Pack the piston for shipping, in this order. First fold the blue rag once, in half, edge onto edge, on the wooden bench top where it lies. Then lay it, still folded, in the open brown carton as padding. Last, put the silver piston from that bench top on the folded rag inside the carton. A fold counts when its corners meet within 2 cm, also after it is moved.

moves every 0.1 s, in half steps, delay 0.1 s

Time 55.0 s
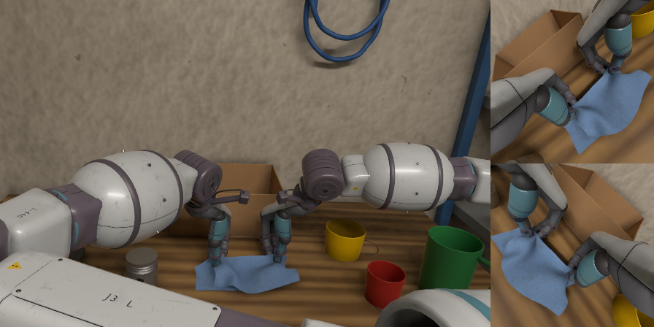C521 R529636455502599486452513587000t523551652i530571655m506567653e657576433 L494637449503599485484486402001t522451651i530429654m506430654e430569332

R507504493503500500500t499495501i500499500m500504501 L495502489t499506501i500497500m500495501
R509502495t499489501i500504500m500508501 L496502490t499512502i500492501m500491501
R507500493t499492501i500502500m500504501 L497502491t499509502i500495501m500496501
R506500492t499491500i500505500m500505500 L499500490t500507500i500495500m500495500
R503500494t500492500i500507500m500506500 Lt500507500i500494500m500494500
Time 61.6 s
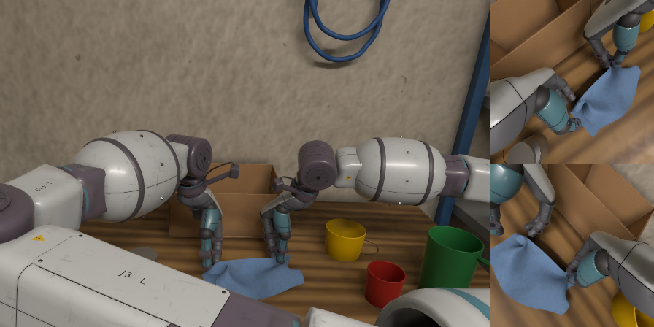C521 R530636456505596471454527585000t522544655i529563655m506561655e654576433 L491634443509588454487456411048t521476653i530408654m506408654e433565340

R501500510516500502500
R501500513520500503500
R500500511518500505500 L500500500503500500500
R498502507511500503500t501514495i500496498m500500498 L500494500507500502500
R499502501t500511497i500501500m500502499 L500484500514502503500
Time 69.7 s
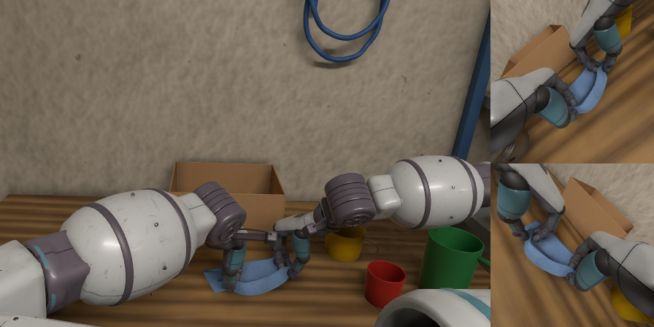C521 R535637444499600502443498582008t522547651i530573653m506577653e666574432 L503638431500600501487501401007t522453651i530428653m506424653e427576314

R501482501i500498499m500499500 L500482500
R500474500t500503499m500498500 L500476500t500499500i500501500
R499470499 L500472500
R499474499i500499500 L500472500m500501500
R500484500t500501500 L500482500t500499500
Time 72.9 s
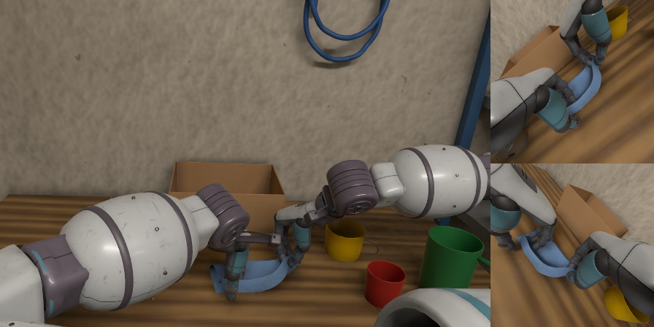C521 R535631444499600501443498582001t522551651i530571653m506574653e667570432 L504638428500600501487501401036t521470653i530414655m506414655e427577312

L500500500t500495500m500501500
Lt500499500i500501500
Lt500497500i500503500m500503500
Li500502500m500501500
Lt500501500i500501500
Lt500501500i500501500m500501500
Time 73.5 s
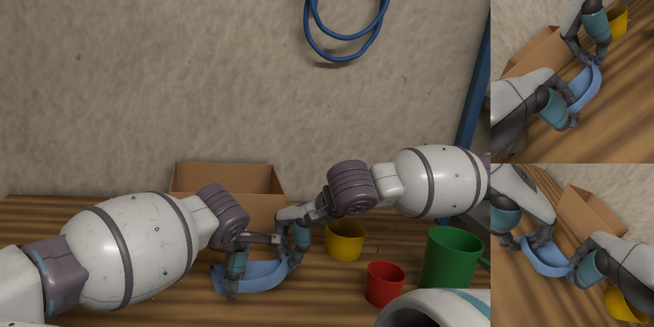C521 R535631444499600501443498582001t522551651i530571653m506574653e667570432 L505638428500600501487501401028t521466653i530417655m506417655e427577312

Lt500497499i500503499
Lt500498500i500502500m500502500
Lt500499500
Lt500498500i500501500
Lt500499500m500502500
Lm500501500
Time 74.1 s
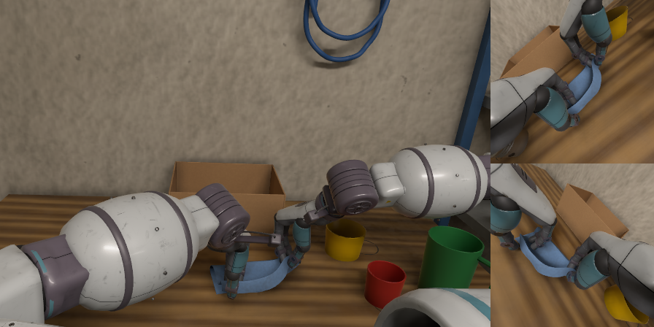C521 R535631444499600501443498582001t522551651i530571653m506574653e667570432 L504638428500600501487501401026t521465653i530420655m506418655e427577312

Lt500497499i500503499m500502499
Lt500499500i500501500m500502500
Lt500499500m500501500
Lt500497500i500501500m500501500
Lt500501500i500499500
Lt500499500i500502500m500503500
Li500499500m499500500
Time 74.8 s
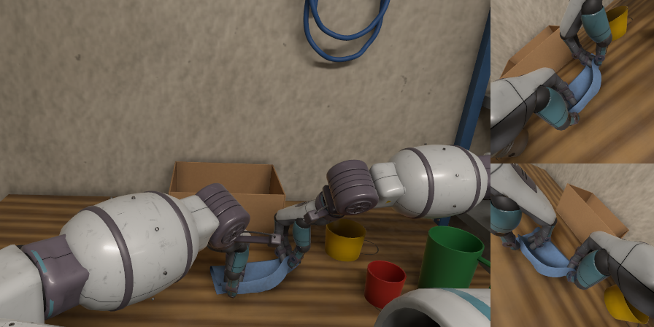C521 R535631444499600501443498582001t522551651i530571653m506574653e667570432 L504638428500600501487501401020t522462653i530421654m506421654e427577312

Lt500501500i500499500m500500501
Lt500498500i500502500m500501500
Lt500499500i500501500m500501500
Lt500501501i500499501
Lt500499501i500501501m500501500
Lt500498500i500501500
Lt500499500
Lt500497500i500504500m500503500
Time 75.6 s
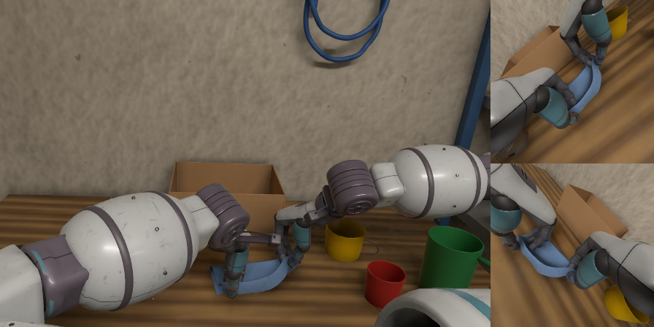C521 R535631444499600501443498582001t522551651i530571653m506574653e667570432 L504638428500600501487501401017t522461654i530423655m506423655e427577312

Lt500495500i500505500m500505500
Li500505500m500505500
Lt500495500i500506500m500505500
Lt499495500i500505500m500505500
Lt499495500i500506500m500505500
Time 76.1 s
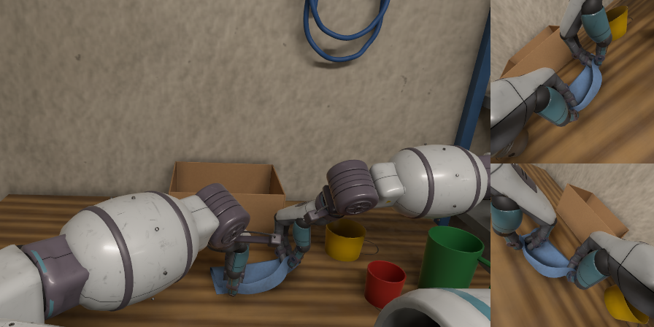C521 R535631444499600501443498582001t522551651i530571653m506574653e667570432 L505638428500600501487501401006t522455653i530429655m506429655e427577312

Lt500495500i500507500m500505500
Lt500494500i500507500m500506500
Lt500493499i500507498m500506499
Lm500502499
Lt501489497i499509497m500503498
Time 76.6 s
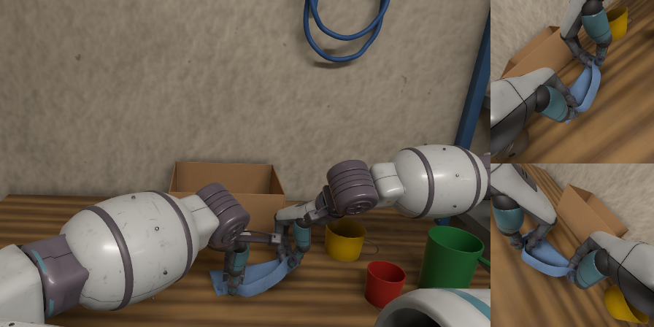C521 R535631444499600501443498582001t522551651i530571653m506574653e666570432 L505638428500600501487501401000t521453655i530434656m505436655e427577312

Lt501486495i499512496
Lt502485495m501504498
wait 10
L500500500
L500498500
L500496500
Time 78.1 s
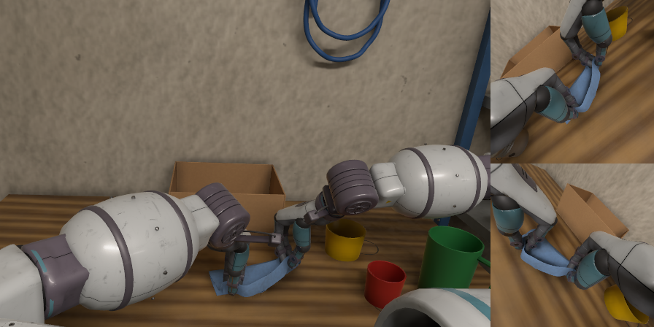C521 R535631444499600501443498582001t522550651i530571653m506574653e666570432 L505638428501600501487501401000t521453655i530434656m506436655e427577312

L500494500
L499488501
L497480506
L494474511
L493472513
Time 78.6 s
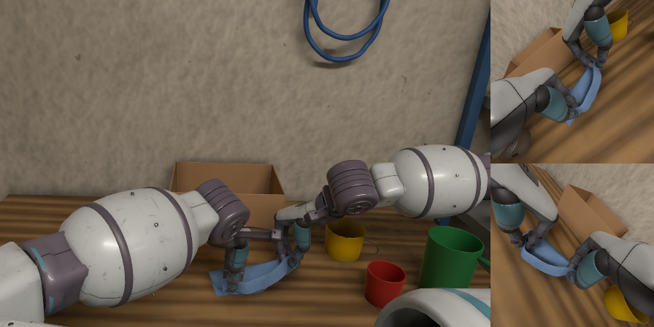C521 R535631444499600501443498582001t522550651i530571653m506574653e667570432 L504635429500600501487501401000t521453655i530435656m506436655e427576312

L494476511
L497484506
L500494503
hold
hold
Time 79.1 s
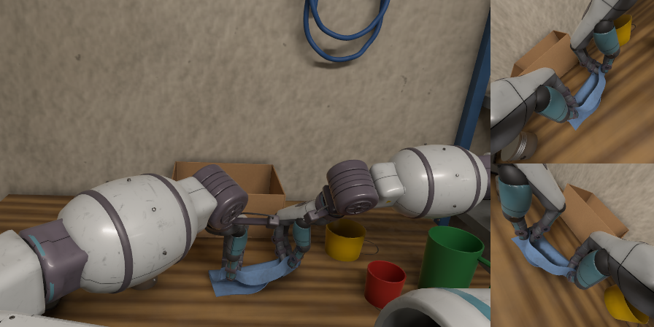C521 R535631444499600501443498582001t522550651i530571653m506574653e667570432 L503631431500600501487501401000t521453654i530435656m506436655e427575313

R500478494501500501500 L499480499501500501500
R500456486503502500500t500506498i500495499m500498500 L496456498503502500500t502481494i499513495m500505497
R500430477504506502500t501507498 L494430497504502502500t502480494i499514495
R502420470504508502500i500494498m500498499 L493420493504504502500
R502412470506508500500t501508498 L495414491507504502500
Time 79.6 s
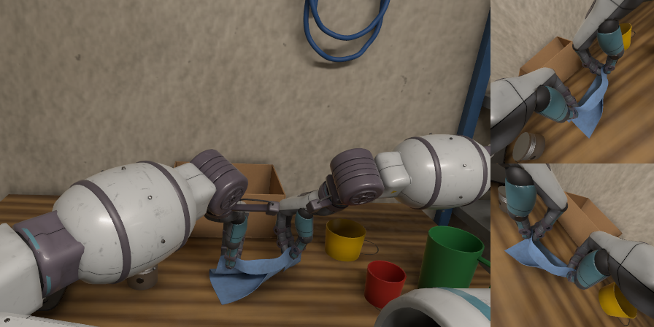C521 R536624442499600503445497583000t522551651i530570654m506573653e666566431 L503623431500600502486502401000t521452654i530434656m506437654e427575312

R502412470506506500500i499493498m500498500 L495414489506504500500
R501414469 L495416480503502500500i499514495m501505498
R502414468503502500500e495438486 L496418476
R504416466t501509497i500492497 L499420470501500501500t502480493
R504418466m500499499 L499424467i499514495
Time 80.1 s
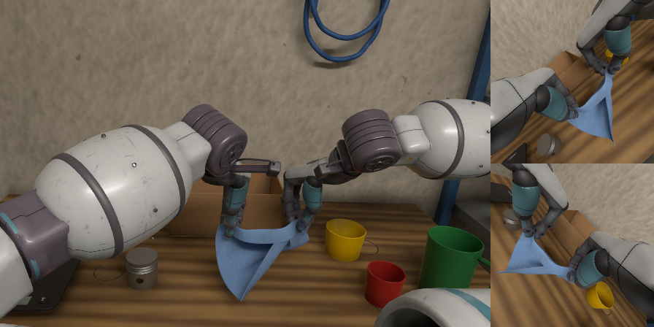C521 R536600433498600507449493586000t522551652i529571654m506570653e665552429 L501600426499600506484506401000t521453655i530435656m506437654e427574309

R501434472500500500500i500491497 L498436472
R500450480 L498452480500500500500
R502474490501500499500 L499474490
hold
R500500500
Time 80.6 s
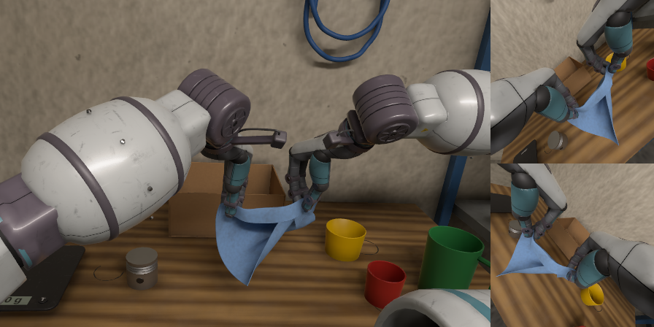C521 R536586428498600508449492586000t522551652i530571654m506570652e664542426 L501587421499600508484507402000t520453655i530435656m506437654e427573307

hold
hold
hold
hold
hold
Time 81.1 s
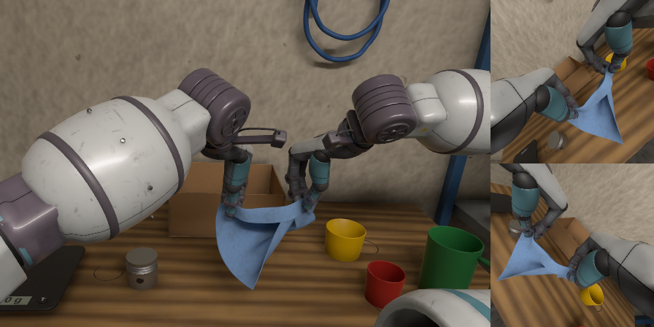C521 R536587428498600508449492586000t522551652i530571654m506570652e664542426 L501587421499600507484507402000t520453655i530435656m506437654e427573307

hold
hold
hold
hold
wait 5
R497516494499508501500 L497518506500508500500
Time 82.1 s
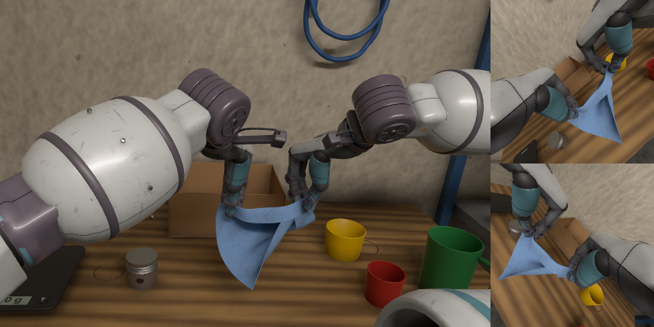C521 R536587428498600508449492586000t522551652i530571654m506570652e664542426 L501587421499600507484507402000t520453655i530435656m506437654e427573307

R495534489497518500500 L494538514497518500500
R489556480494526500500 L490560521494528500500
R485566478494532500500 L487572527494534500500
R484576474494538500500 L488578528494536500500
R486574474496538498500 L491580528494536500500
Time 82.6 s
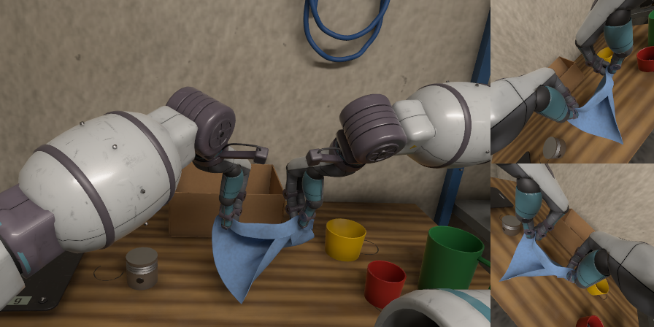C521 R535596424499600505463495593000t522551652i530571654m506570652e657544427 L500598425499600504468504405000t520453655i530435656m506437654e427575307

R492570483496534498500 L495572530496530498500
R497562497497526500500 L499562531497522497500
R504558516497516500500 L505554537
R509556527 L509552538
R512556533 L512552538
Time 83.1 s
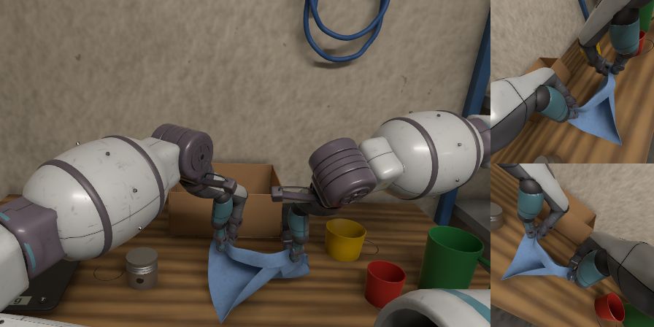C521 R533613422500600502489498599000t522551652i530571654m506570652e646550429 L499615432501600501448501415000t520453655i530435655m506437654e427573312

R513554534 L511548537
R512550530 L509546533
R509544524 L509542527e504498530
R508542520 L508542523
R507542519 L507544519
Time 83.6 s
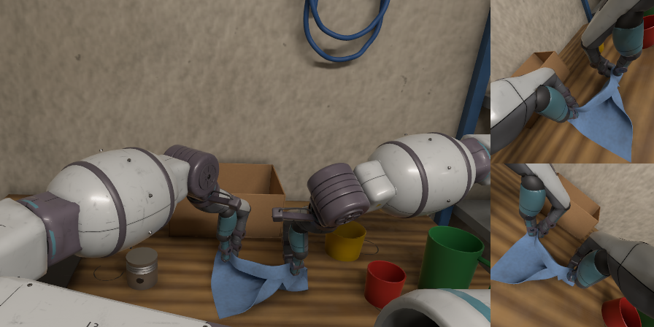C521 R536626430500600501489499599000t522551652i530571654m506570652e650558431 L501627441501600500448501415000t520453655i530435655m506437654e428569321

R507542519 L505542517
R507538516i500492497 L505536517
R507526510t501504498i500495498m500501501 L501524510t502486495i499508497m500500499
R503512503t500495501i500501500m499505502 L501510504t501499498i500496499m499492500
Rt500488502i500506501m499507502 Lt501507499i500488500m499486500
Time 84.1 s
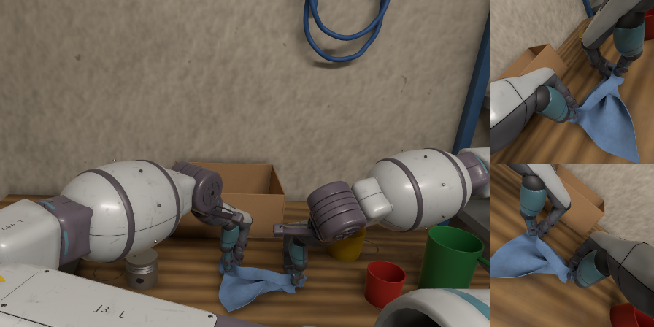C521 R537635434500600501489499599000t522551652i530571654m506570652e651564432 L503636445501600501448501415000t520454655i530436655m506437654e429569326

Rt500488502i500507501m500506502 Lt502508499i500487500m500487500
Rt500490501m500505501 Li500488499
Rt500496500 Li500496499
Rt500499500i499502500 Lt500501500
Ri499502500m500502500 Lt500501500i500499500m500499500
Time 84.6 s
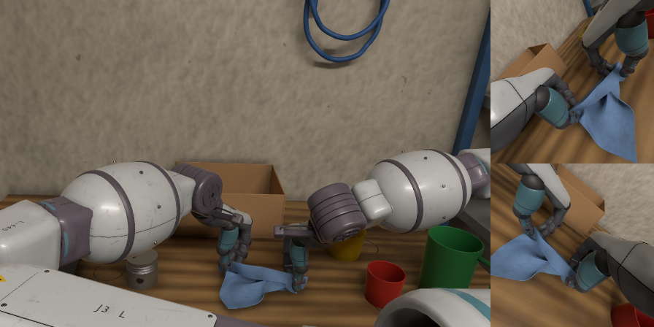C521 R537636434500600502489498599020t521538653i530577655m506578655e652564432 L503636445501600501448501415019t522461653i530422654m506422654e429569326

Rt500497500i499506500m500505500 Lt500505500i500496500m500496500
Rt500494500i500509500m500509500 Lt500507500i500494500m500494500
Ri500506500m500508500
Ri501502500m500506500 Lt500503500
hold
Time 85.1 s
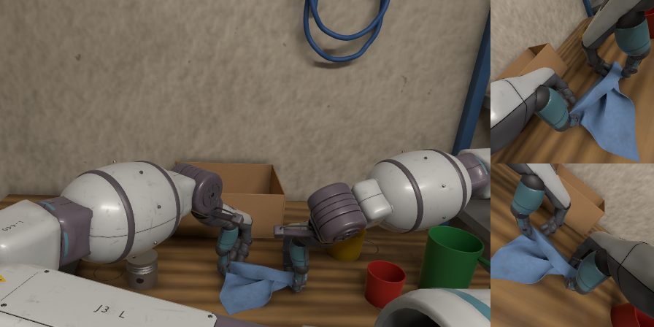C521 R537636434500600502489498599032t521533653i529585655m506586654e652564432 L503636445501600501448501415030t522467653i530417654m506417654e429569326

Rt500498500i501500500m500502500 Lt500501500i500498500m500498500
Rt500495500i500504500m500505500 Lt500505500i500495500m500495500
Rt500494500i500506500m500506500 Lt500506500i500494500m500494500
Ri499507500
hold
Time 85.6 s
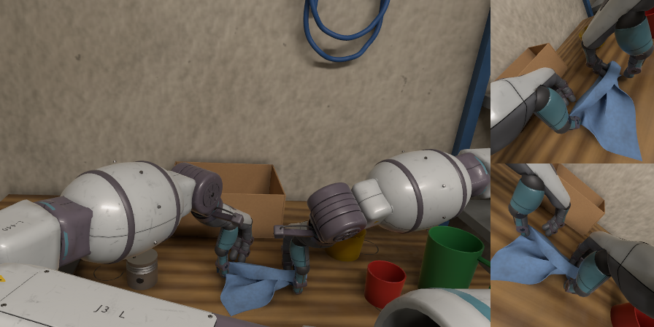C521 R537636434500600502489498599043t521527653i530589655m506593654e652564432 L503636445501600501448501415041t521473653i530411654m506411654e429569326

hold
R500498500t500497500i500503500m500501500 L500498500t500502500i500499500m500499500
R500480500t500495500i500506500m500504500 L500482500t500505500i500495500m500495500
R500462500t500495500i500504500 L500464500t500505500
R497446500i500501500m500502500 L499452496
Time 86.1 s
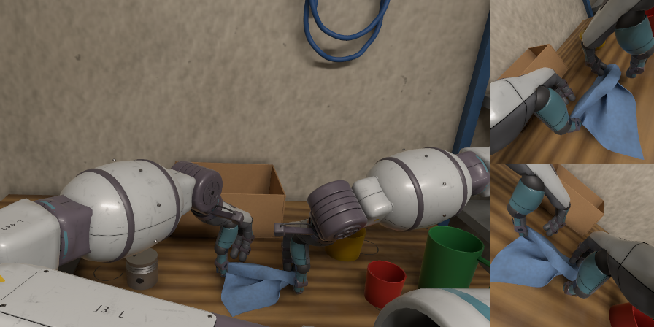C521 R537633434500600502489498599053t521523653i529596655m506597654e652563432 L503634445501600501448501415049t521477653i530407654m506407654e429569326

R494446500500498500500m500498500 L497452491499498501500
R493458501500490500500i500498500 L492458486499492501500
R493478501500482500500 L488470479500486500500
R494490500500472500500m500499500 L484482469500478500500
R494492500500468500500 L482488461500474500500
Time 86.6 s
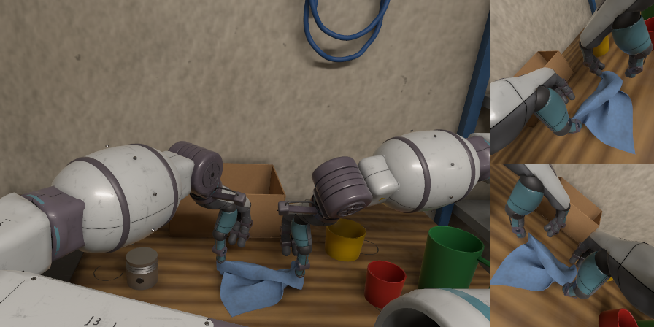C521 R536624434500600502481498598054t521521653i529595655m506596654e653557431 L501624442501600501453501411053t521479653i530405654m506405654e428568322

R494492503500466500500 L480492456500470500500
R493494501499466501500 L478494454500470500500
R492494500499466501500 L478496454499470501500
R493496501499468501500 L480498459499474501500
R494496503500476500500 L484498466499478501500
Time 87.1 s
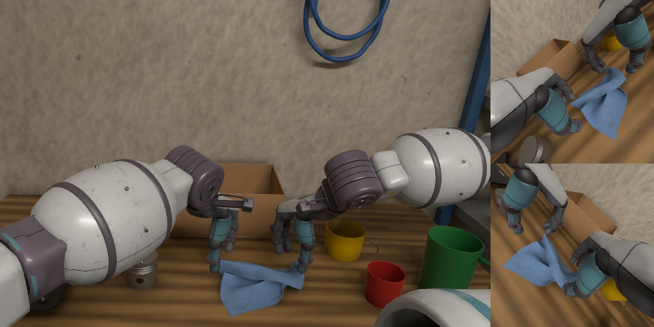C521 R534622434500600502453498588054t521521653i529595655m506595654e660558431 L496623431501600501478501403053t521479653i530405654m506405654e427576309

R496498501500482500500 L488498476499484501500
L493498487
hold
L500502500500500500500
L500502500
